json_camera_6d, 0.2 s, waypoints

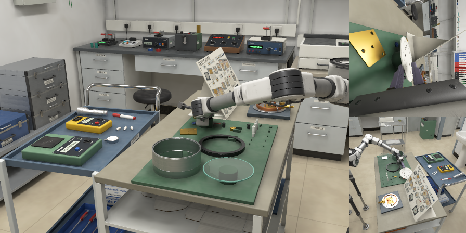R 125 -10 1586, 14 9 99, 3 -100 9, 21. Base. Camera 632, -2 -94 -35
{"arm": {"position": [0.125, -0.010, 1.586], "rotation": [-0.990, -0.018, 0.138, 0.030, -0.996, 0.085], "gripper": 0.021}, "base": [0.000, 0.000, 0.000]}

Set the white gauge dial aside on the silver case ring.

{"arm": {"position": [0.125, -0.014, 1.586], "rotation": [-0.990, -0.018, 0.139, 0.030, -0.996, 0.085], "gripper": 0.021}, "base": [0.000, 0.000, 0.000]}
